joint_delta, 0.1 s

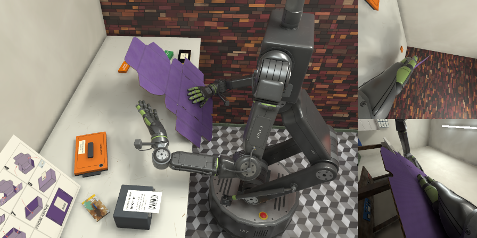R joints -8 13 -20 91 120 -44 -146, 397 -3 753, 70 57 -42, -13 68 72, 29, tips 56 104 74, 26 144 97, 5 153 102, -18 145 97, -40 123 85. L joints 1 36 14 87 141 -74 49, 424 303 1014, -8 -75 66, -83 42 37, 30, tips 55 -104 75, 27 -143 97, 5 -153 102, -17 -145 98, -40 -123 85. Torso joints 394. Base. Camera 54 1082 1711, 26 -69 -68, -94 -33 -2

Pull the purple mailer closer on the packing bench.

R504498500494500498498499t499500500i500500500m500500501r501500500l500500501 L576490433450487441487501t500500500i500500500m500500500r500500500 B500500500
